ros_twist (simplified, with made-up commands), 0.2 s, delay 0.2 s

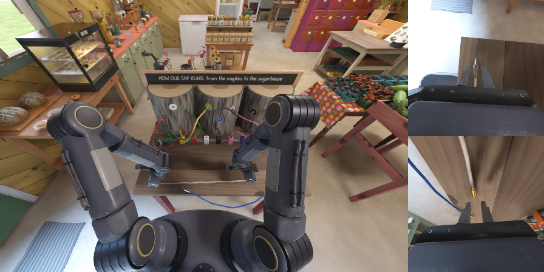R 362 -271 54, 0 -50 -87, 100 0 0, 23. L 336 283 59, 0 50 -87, 100 -1 0, 23. Base. Head 0 50. Camera 51 1 773, 64 0 -77, 0 -100 0

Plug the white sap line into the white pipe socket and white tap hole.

right_twist: {linear: {x: 0.000, y: 0.000, z: 0.000}, angular: {x: 0.00, y: 0.00, z: 0.00}}
right_gripper: {position: 0.023}
left_twist: {linear: {x: 0.002, y: -0.001, z: 0.001}, angular: {x: 0.01, y: 0.01, z: -0.01}}
left_gripper: {position: 0.023}
cmd_vel: {linear: {x: 0.000, y: 0.000}, angular: {z: 0.00}}
head: {pan: 0.00, tilt: 0.00}
